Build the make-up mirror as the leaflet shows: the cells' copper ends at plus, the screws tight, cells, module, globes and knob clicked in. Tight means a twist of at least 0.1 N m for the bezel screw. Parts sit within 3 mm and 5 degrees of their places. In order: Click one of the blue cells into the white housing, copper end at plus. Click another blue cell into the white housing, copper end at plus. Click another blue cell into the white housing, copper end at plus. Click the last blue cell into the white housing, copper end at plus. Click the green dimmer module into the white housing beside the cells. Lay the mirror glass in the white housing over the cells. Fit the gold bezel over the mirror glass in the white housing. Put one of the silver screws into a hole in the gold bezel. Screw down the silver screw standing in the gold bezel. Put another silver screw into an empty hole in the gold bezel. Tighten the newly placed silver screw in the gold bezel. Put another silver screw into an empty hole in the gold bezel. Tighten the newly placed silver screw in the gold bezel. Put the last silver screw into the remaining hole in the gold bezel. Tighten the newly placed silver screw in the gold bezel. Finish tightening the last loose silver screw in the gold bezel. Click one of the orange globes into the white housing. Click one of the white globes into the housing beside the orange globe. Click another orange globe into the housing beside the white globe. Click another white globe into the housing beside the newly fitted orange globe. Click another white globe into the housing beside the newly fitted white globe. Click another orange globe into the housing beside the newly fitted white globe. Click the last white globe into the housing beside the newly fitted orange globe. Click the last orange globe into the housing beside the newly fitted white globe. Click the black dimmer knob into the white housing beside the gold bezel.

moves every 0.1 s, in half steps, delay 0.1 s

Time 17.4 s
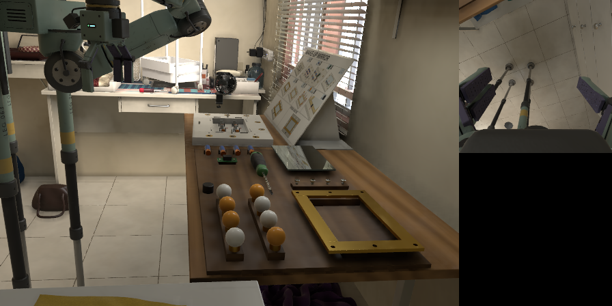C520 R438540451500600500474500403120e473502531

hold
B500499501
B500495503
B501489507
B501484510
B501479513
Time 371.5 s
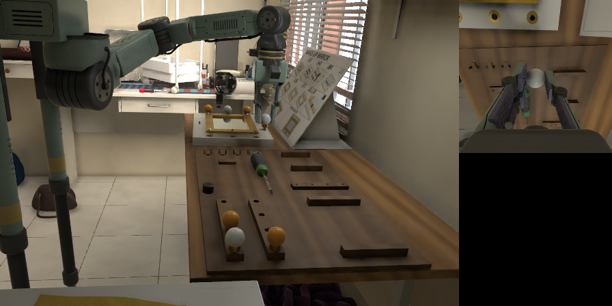C520 R528564510500600500600500509027e447519547

R507500609
R507502609
R507504611502502500500
R507508601
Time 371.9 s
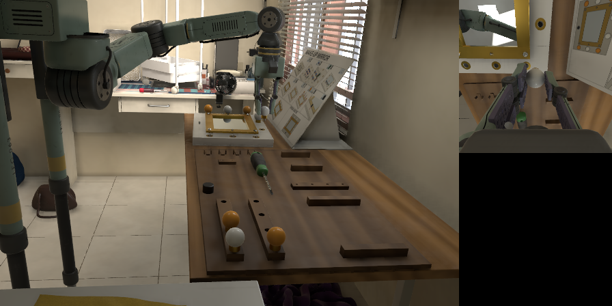C520 R529565535500600499600500508027e442521549

R506526566
R503544529
R502534509
hold
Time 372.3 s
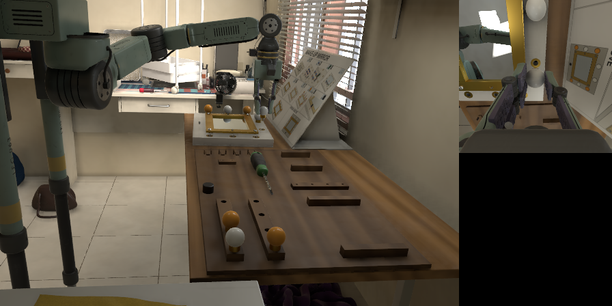C520 R530570550500600500600500507027e441524550

hold
hold
R500512500
R500522500
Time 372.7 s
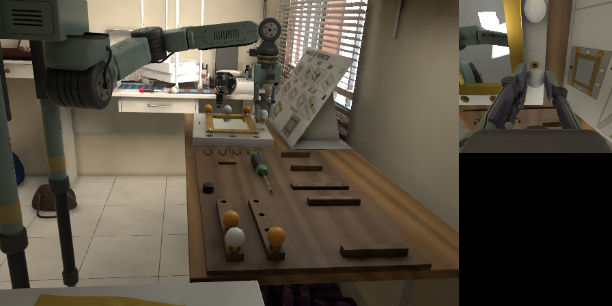C520 R530571550500600500600500507027e441525550

R500522500
R500516500
R500514500
R500516500
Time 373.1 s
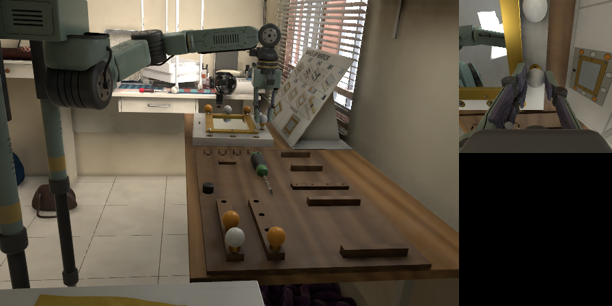C520 R530576550500600500600500507027e441527551

R500520500
R500522500
R500522500
R500530500
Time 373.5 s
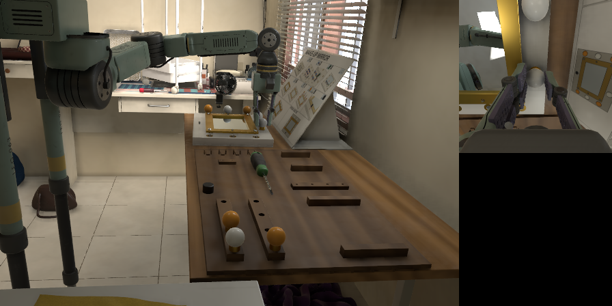C520 R530578550500600500600500507027e440528551

R502532500
hold
hold
R500516500
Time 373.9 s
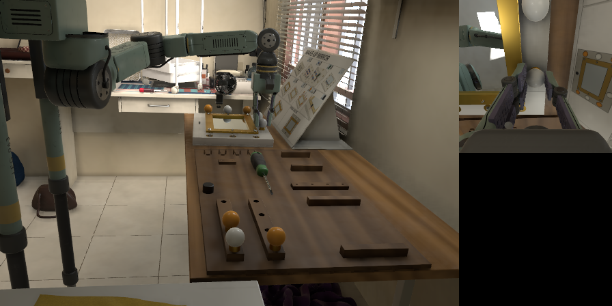C520 R530579550500600500600500507027e440529551

R500504500500500500513
R500502500
hold
R500498500
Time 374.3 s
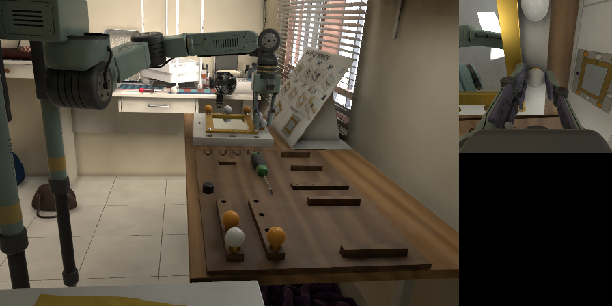C520 R530579550500600500600500507032e440529551

hold
hold
R500466498
R500436492
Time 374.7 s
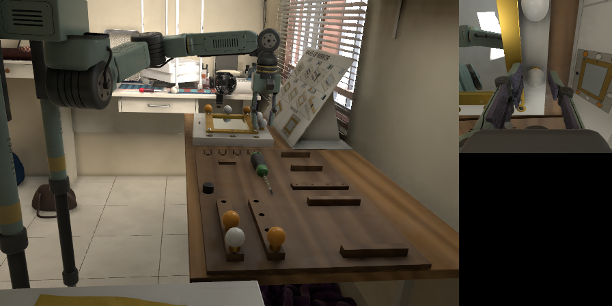C520 R530579550500600500600500507040e440528551

R493438460
R488460424
R484482401
R482494393498498502500
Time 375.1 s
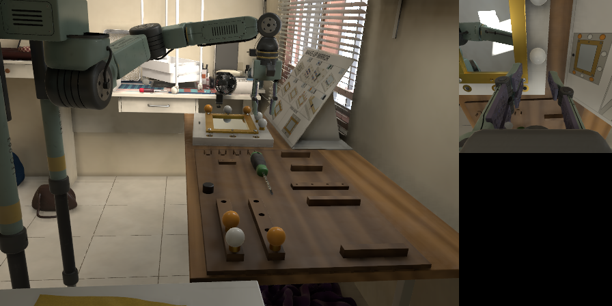C520 R529567542501600501600499507040e440522550

R480500390498498502500
R480500390
R481502388
R483502387498498500500
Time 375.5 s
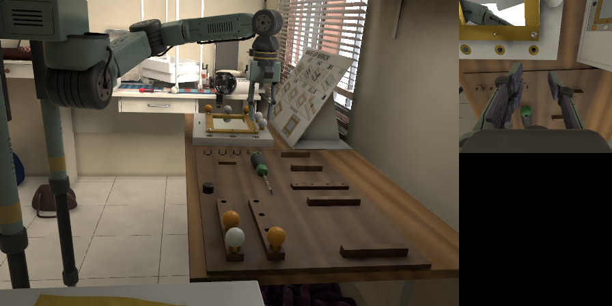C520 R525566519500600501600500508040e441520549

R482502391
R482500393
R483500389
R484500391
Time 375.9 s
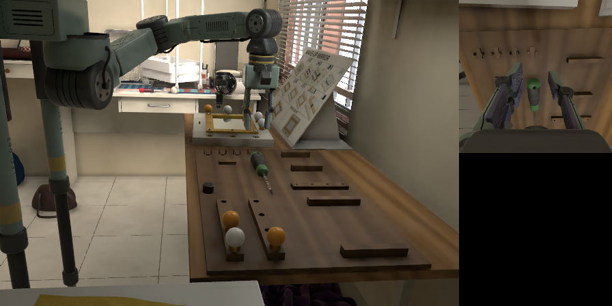C520 R521566495501600501600499509040e448517546

R482500391498498502500
R482500391
R482502393
R482502391
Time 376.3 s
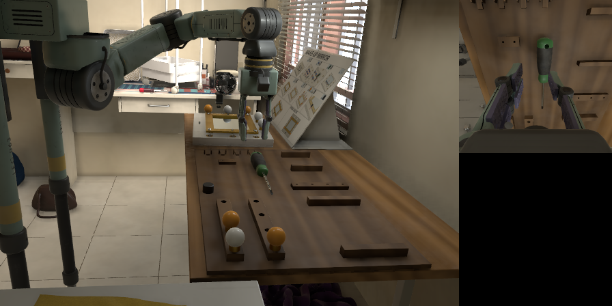C520 R517566471500600500600500510040e459512540

R482500391
R482500393500498500500e572498443
R482500391e579514438
R482500391e574506431
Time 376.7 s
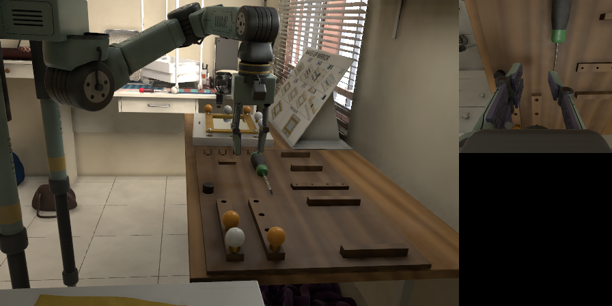C520 R513567447500600501599500511040e474509528

R482500393
R482500393498498500500e563500418
R482500393e565522415
R482500393
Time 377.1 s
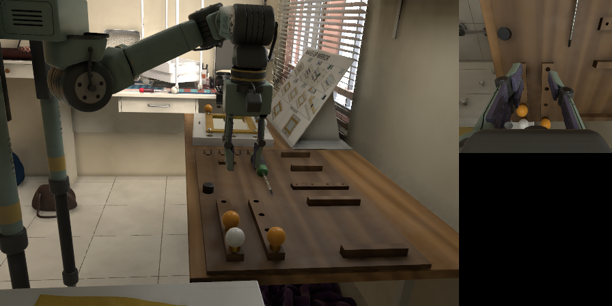C520 R509566423500600501599500512040e490509511

R482500391
R482502395
R488516424
R494528456498498500500
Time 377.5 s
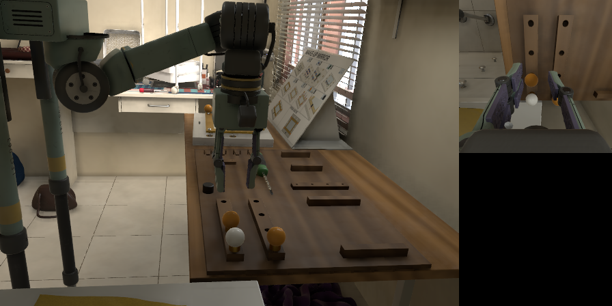C520 R505567400500600501599500512040e500509490

R498522481
R499508496
hold
hold
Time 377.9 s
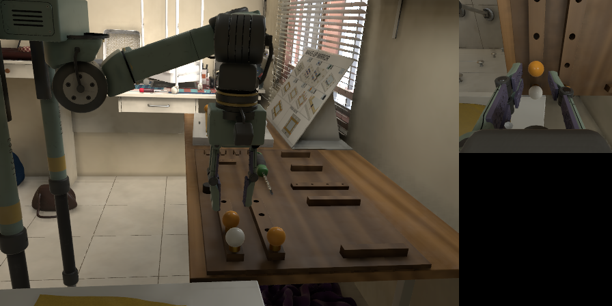C520 R504571394500600500599500513040e502510484

hold
hold
R502522500
R502544500
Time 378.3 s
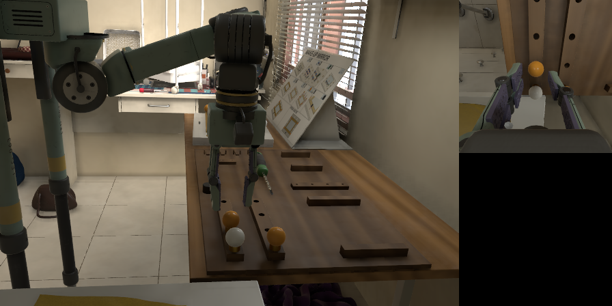C520 R504571394500600500599500513040e502510484

R502546500
R500532500
R498514500
hold
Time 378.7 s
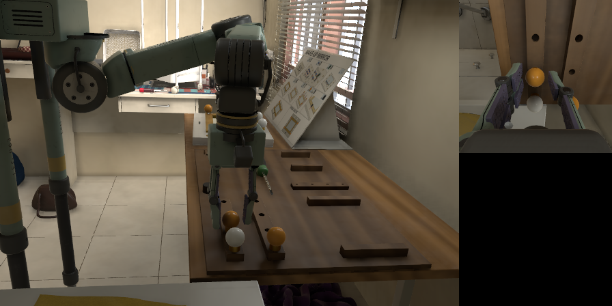C520 R505580394500600500599500513040e504514484

R500500500
R502500500500500500460
hold
hold
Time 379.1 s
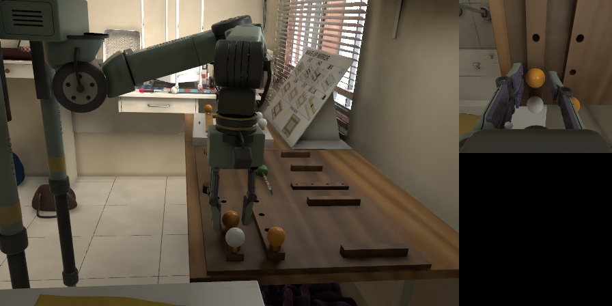C520 R505580394500600500599500512036e504514484

hold
hold
hold
hold
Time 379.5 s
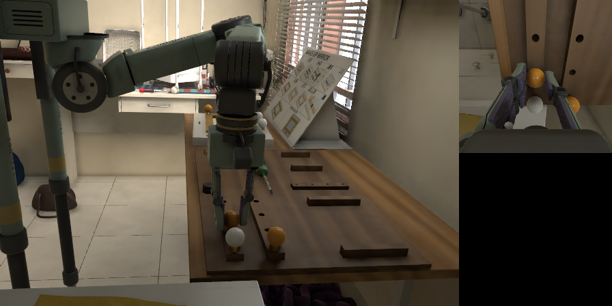C520 R505580394500600500599500513027e504514484

hold
R500468500
R499436504
R503426527
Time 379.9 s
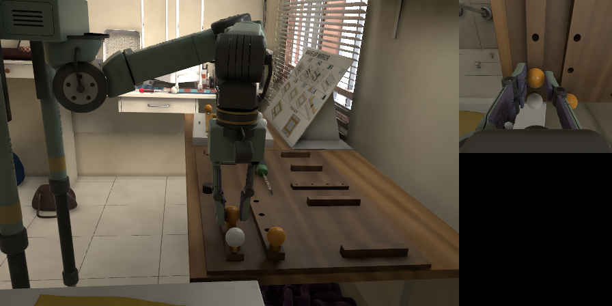C520 R505575394500600500599500513027e503513484

R506440554
R511464580500502500500
R514488596
R516500605
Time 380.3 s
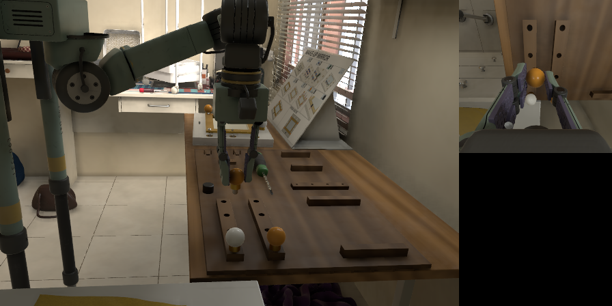C520 R506564407501600499599499512027e498508495

R516502605502502502500
R516500607
R514500605
R516502607
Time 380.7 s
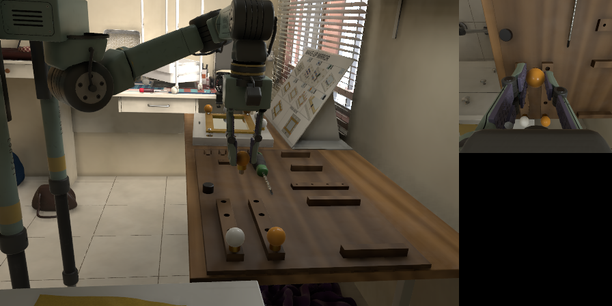C520 R510564430500600499599500511027e488512515

R516502607502502500500e441530574
R516500607
R516500607
R516500607e427502553
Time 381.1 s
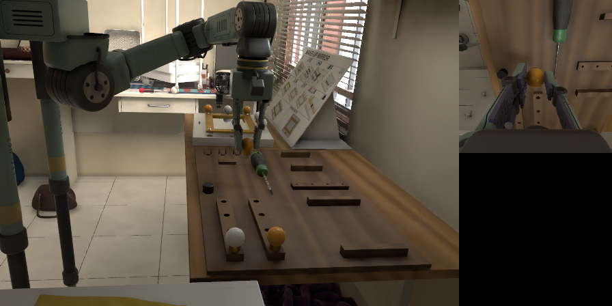C520 R513565453500600499600500510027e475518532

R516500605e422486546
R516500605502502500500e429496539
R516500607
R516500607
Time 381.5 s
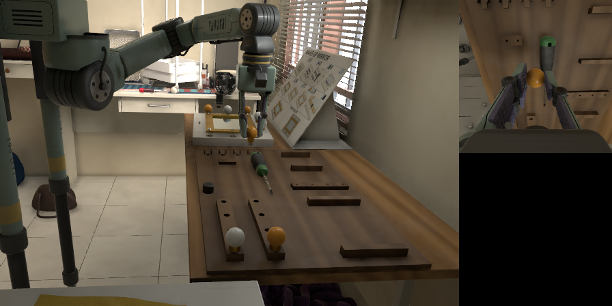C520 R516565476500600500600500509027e459518542

R516500605e437488522
R514500605500502498500e438480516
R516498607
R516500607
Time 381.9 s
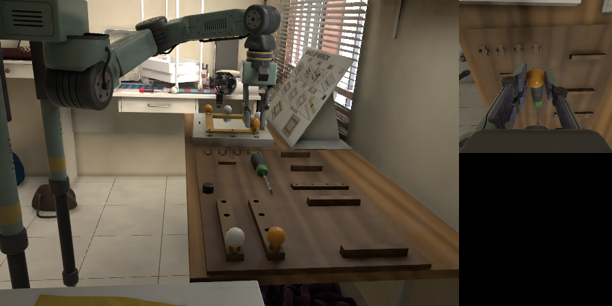C520 R520564499500600499600500508027e446518547

R516502607502500500500
R515504603
R514510596502502500500
R510528563
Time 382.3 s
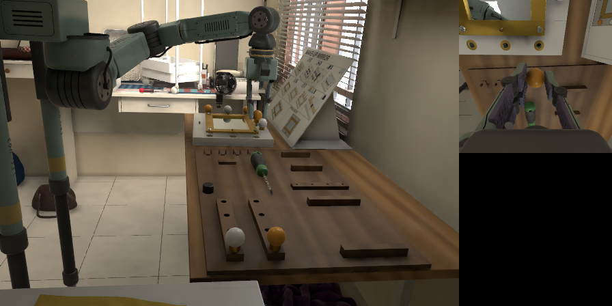C520 R523565522500600499600500507027e439521550

R506542530
R503530507
hold
R500500498
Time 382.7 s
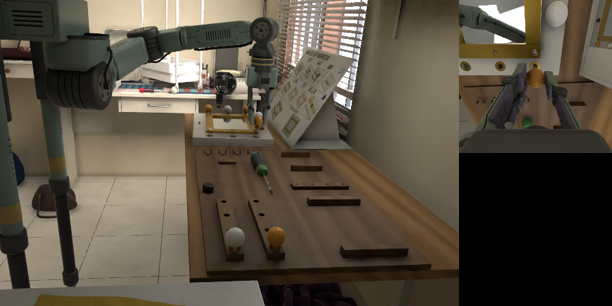C520 R524571529500600500600500507027e438525551

hold
R500502498
R500512500
R500522500
R500522500
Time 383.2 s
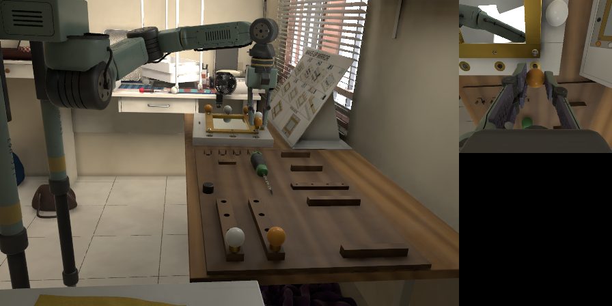C520 R524572529500600500600500507027e438526551

R500516500
R500512500
R500514500
R500518500
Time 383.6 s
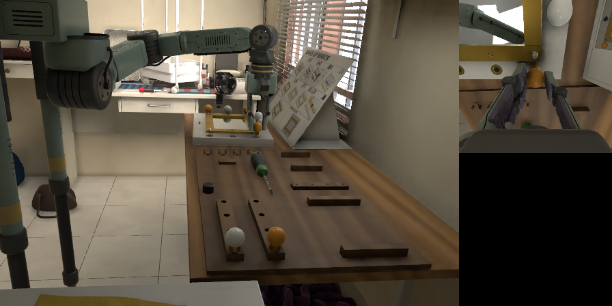C520 R524576529500600500600500507027e438528551

R500520500
R502520500
R502528500
R502530500
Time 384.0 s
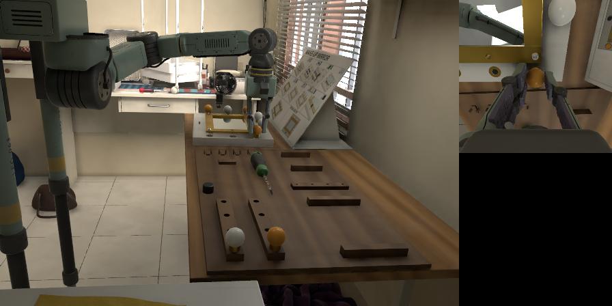C520 R524578528500600500600500507027e437529552

hold
hold
R502516500
R502504500500500500513
R502502498
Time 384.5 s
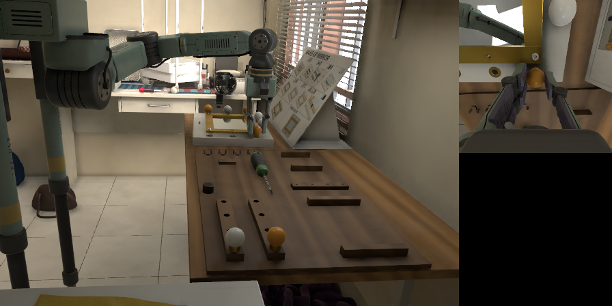C520 R524578529500600500600500507027e438529552

hold
R500500500
hold
hold
hold
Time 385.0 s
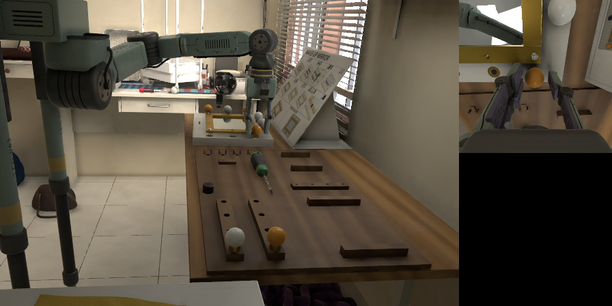C520 R524579528500600500600500507040e437529552

R500466500
R500434492
R494438456
R489462418
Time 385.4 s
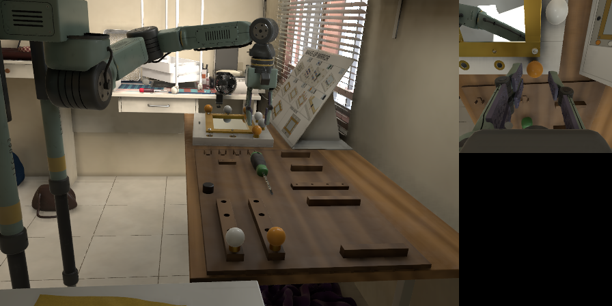C520 R524570527501600500600499507040e438525551

R487482398500498502500
R486494391
R487500388
R487502388
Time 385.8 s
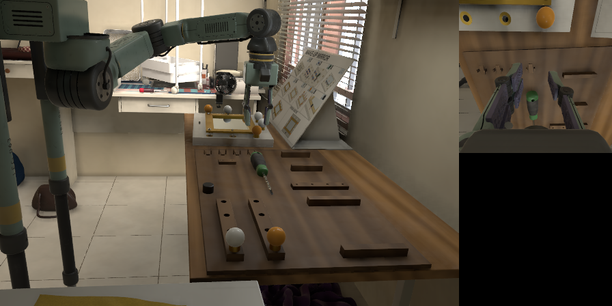C520 R521566505500600501600500508040e443520549

R487502388498498500500
R485500387
R485500387
R486500391
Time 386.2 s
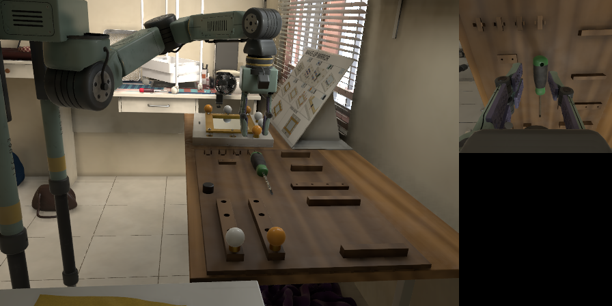C520 R518567480500600501600500509040e453516544

R488500392
R487500389498498500500
R487500388
R487500388
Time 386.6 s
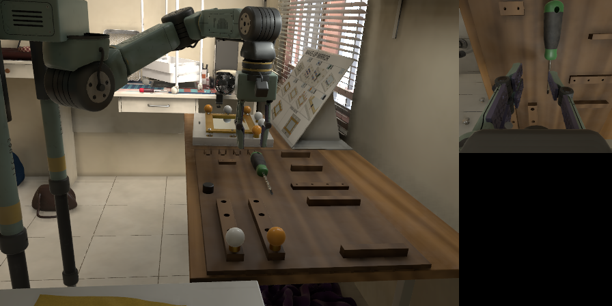C520 R515566456501600501600499510040e467511535

R486500391e576502433
R487500388e581518428
R489502390498498500500e570506420
R487502389e559490414
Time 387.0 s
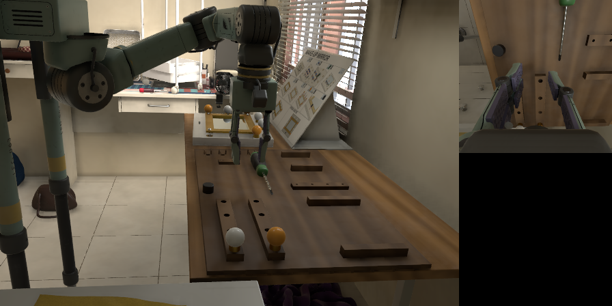C520 R513567432500600500599500510040e484510520

R484500391e552486408
R485500389e555506403
R487500389498498500500e554524400
R487500388e544516397
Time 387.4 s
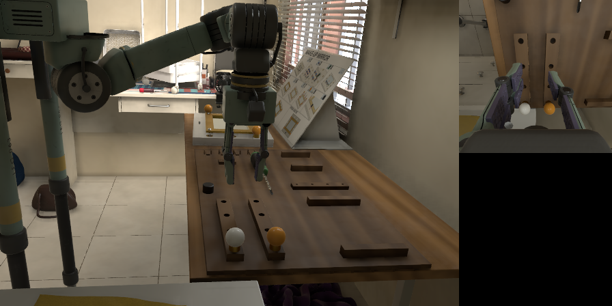C520 R509567408500600500599500511040e496509500

R488500392
R486502393
R489516418
R495528452
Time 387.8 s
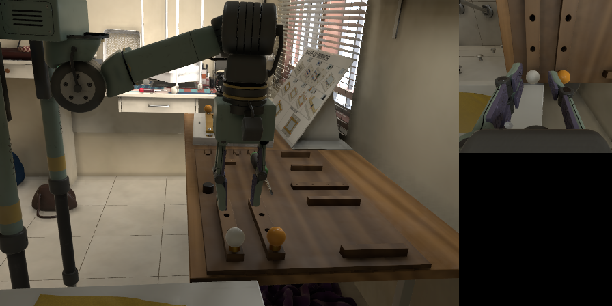C520 R506567384500600501599500512040e504511477

R500522480498498500500
hold
hold
hold
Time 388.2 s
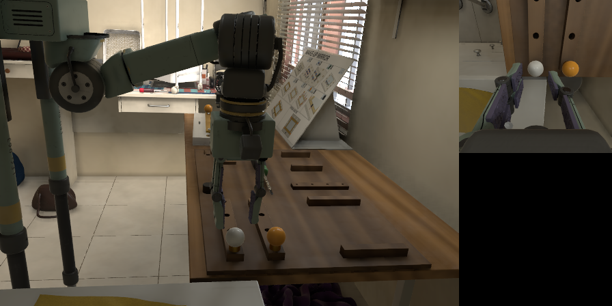C520 R506571380500600500599500513040e505512470

hold
R500524502
R500544502
R502546500
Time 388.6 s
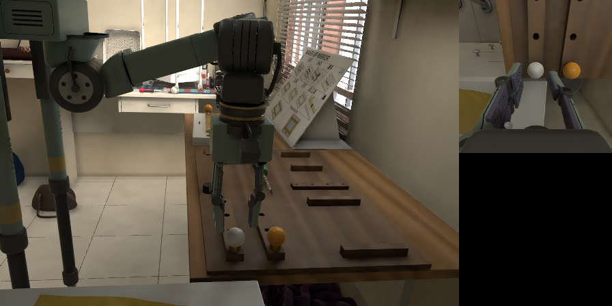C520 R506574381500600500599500513040e505513471

R502530498
R500516500
hold
hold
